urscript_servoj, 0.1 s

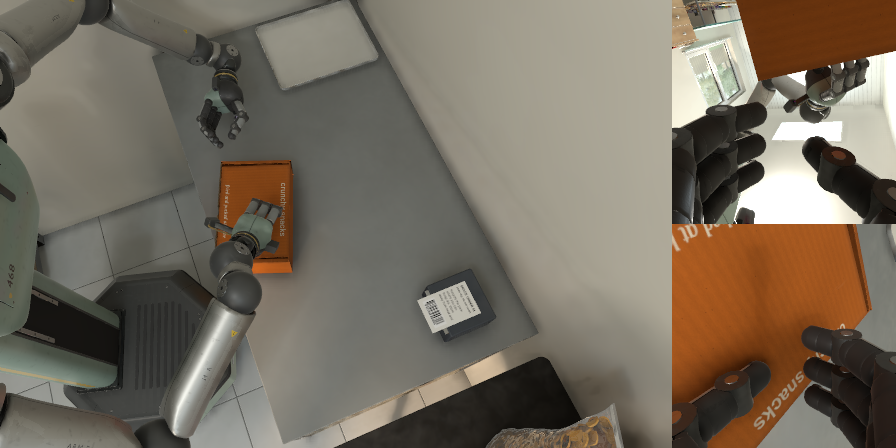R joints 40 19 -57 101 -60 -33 70, 484 128 868, 20 64 -74, 37 65 66, 22, tips 0 -18 143, 23 21 147, 0 21 147, -23 21 146. L joints 36 66 -86 65 15 96 -52, 402 349 880, -5 -100 6, 96 -3 28, 24, tips 0 22 145, 23 -20 146, 0 -20 146, -23 -20 147. Torso joints 747. Base. Camera 593 -325 1929, 4 37 -93, 99 -11 0
servoj([0.7064, 0.3239, -0.9947, 1.7669, -1.0474, -0.5804, 1.2229]) # right
rq_move(212) # right
set_thumb([0.000, -0.018, 0.143]) # right
set_index([0.023, 0.021, 0.147]) # right
set_middle([0.000, 0.021, 0.147]) # right
set_ring([-0.023, 0.021, 0.146]) # right
servoj([0.6259, 1.1593, -1.4990, 1.1387, 0.2558, 1.6746, -0.9044]) # left
rq_move(206) # left
set_thumb([0.000, 0.022, 0.145]) # left
set_index([0.023, -0.020, 0.146]) # left
set_middle([0.000, -0.020, 0.146]) # left
set_ring([-0.023, -0.020, 0.147]) # left
set_torso([0.747])
set_base([0.000, 0.000, 0.0000])

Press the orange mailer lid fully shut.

servoj([0.6978, 0.3211, -1.0004, 1.7546, -1.0367, -0.5745, 1.2097]) # right
rq_move(175) # right
set_thumb([0.000, -0.038, 0.148]) # right
servoj([0.6248, 1.1562, -1.4949, 1.1311, 0.2533, 1.6798, -0.9042]) # left
rq_move(207) # left
